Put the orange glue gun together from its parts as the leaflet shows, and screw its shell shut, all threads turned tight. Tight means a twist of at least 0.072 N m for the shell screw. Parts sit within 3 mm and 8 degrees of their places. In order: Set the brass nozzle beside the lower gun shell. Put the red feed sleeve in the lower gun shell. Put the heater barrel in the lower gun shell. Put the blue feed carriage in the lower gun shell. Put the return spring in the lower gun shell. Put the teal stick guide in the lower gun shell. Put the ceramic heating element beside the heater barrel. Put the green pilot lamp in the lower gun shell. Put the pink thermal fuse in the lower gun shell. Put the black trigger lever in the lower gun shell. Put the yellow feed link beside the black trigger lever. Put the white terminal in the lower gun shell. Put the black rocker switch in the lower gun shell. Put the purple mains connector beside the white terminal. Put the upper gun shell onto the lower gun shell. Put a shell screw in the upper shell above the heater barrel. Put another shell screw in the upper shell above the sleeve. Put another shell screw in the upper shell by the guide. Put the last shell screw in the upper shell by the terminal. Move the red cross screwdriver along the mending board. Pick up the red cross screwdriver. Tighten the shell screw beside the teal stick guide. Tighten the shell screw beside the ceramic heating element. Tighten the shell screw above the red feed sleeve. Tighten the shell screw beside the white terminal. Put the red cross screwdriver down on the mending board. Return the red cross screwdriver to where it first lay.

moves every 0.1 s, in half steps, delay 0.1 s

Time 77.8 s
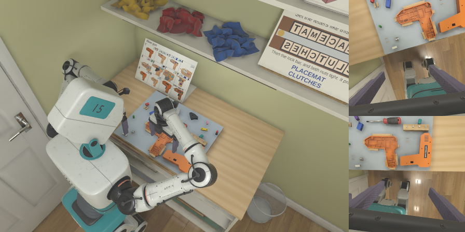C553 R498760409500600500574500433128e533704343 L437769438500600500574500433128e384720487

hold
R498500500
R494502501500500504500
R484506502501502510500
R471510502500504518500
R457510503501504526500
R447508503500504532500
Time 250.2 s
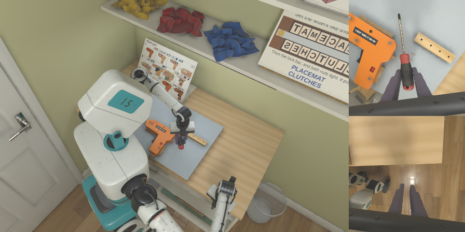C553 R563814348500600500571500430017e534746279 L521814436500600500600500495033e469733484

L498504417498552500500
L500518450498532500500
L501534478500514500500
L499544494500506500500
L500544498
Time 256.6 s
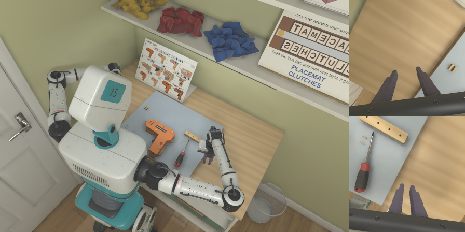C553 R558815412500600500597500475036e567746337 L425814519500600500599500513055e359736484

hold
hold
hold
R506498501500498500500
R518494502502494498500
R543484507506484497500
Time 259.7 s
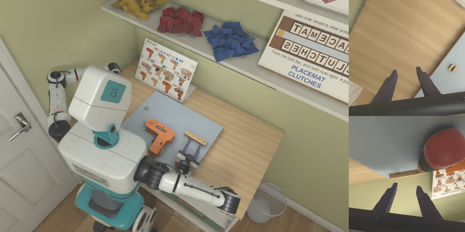C553 R538814438537521590413476542055e566761340 L425814519500600500599500513055e359736484

R420508428508494455500
R434508429506496465500
R456508446505498478500
R476506469501498488500
R491504489e497508508
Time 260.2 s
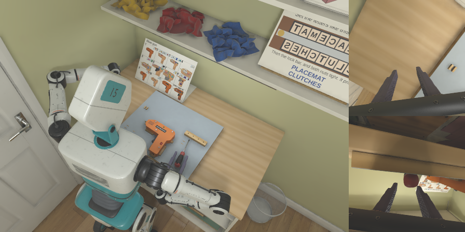C553 R522816423538507592408499538055e561776343 L425814519500600500599500513055e359736484

R498502498500500498500
hold
hold
R500508504500502500500
R499518506500504500500
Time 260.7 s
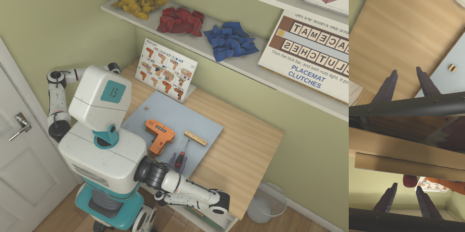C553 R522816423538506592408500539055e561777345 L425814519500600500599500513055e359736484

R501526504
R500530502
R500528500
R500522500
R500514500
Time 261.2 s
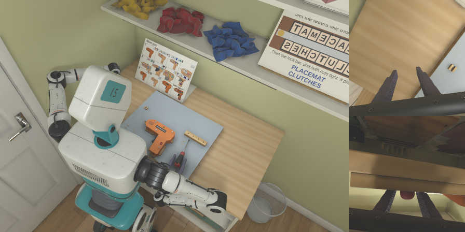C553 R522823423540506592408500540055e559782347 L425814519500600500599500513055e359736484

R500510500
hold
hold
R500500500500500500467
hold
hold
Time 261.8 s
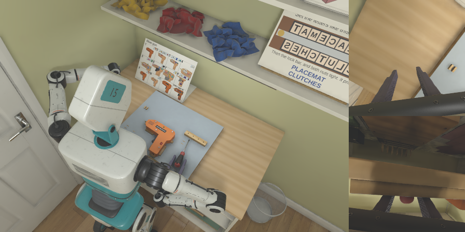C553 R522825423540506592408500540047e559782347 L425814519500600500599500513055e359736484

hold
hold
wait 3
R500496500
R500490500
R500474500
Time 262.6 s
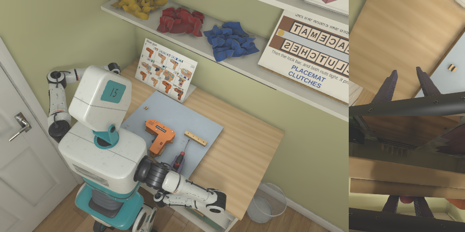C553 R522824423540506592408500540033e559782347 L425814519500600500599500513055e359736484

R503462508500500500500
R523464541496500503500
R543472576489500505500
R553474593485500508500e525444513
R555474596483500510500e524442515
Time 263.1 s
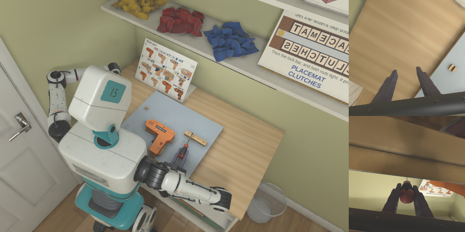C553 R530815437540515591408499540033e564772347 L425814519500600500599500513055e359736484

R552474587481500510500
R547474576479500509500
R540474565479500509500
R537474559480500512500
R534474553480502512500
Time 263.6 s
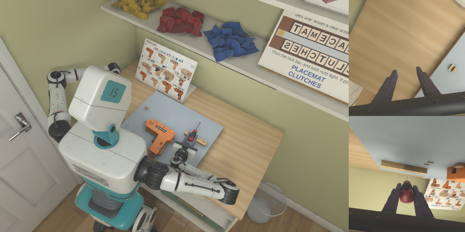C553 R542809457537536586409498540033e568759349 L425814519500600500599500513055e359736484

R529474546481502510500
R523476539479500509500
R522474535476500511500
R516472530476502513500
R513472526476502513500
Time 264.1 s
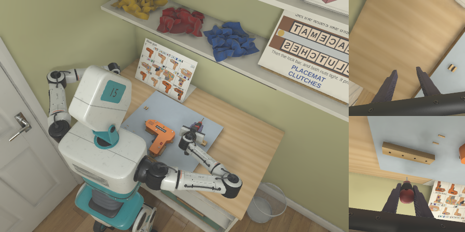C553 R549801468533557575409497542033e569752356 L425814519500600500599500513055e359736484

R509470521474502513500
R506466517472502515500
R497462512468502518500
R487456506461504519500e494456568 Le500500500
R472452497459504519500
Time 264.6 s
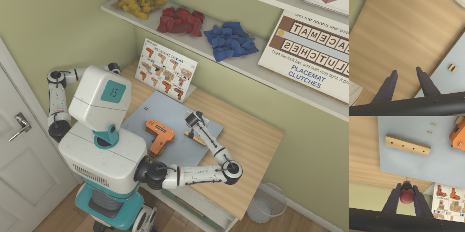C553 R549791472524580554411496545033e569744370 L425814519500600500599500513055e359736484

R457448489457504521500
R438450480455504521500
R422452476455504521500
R406464474460504517500
R394476475466504516500
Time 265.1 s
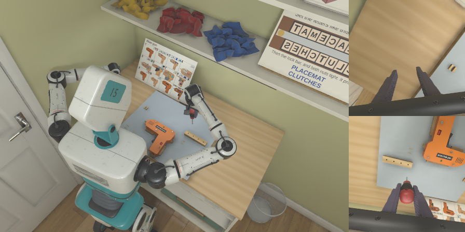C553 R531779467508598517413498549033e562733392 L425814519500600500599500513055e359736484

R396492481472502513500e460480565
R407504486479502509500e463486554
R435508492487502504500
R464506496496500503500
R488504499
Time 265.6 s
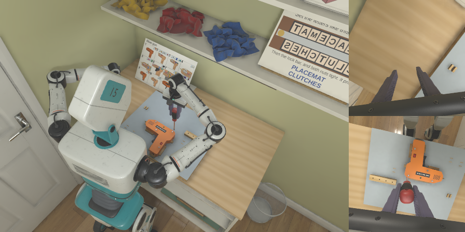C553 R511778464501600500414501551033e553730405 L425814519500600500599500513055e359736484

R498502500
hold
hold
R500508502498500500500
R502516502
R502518502
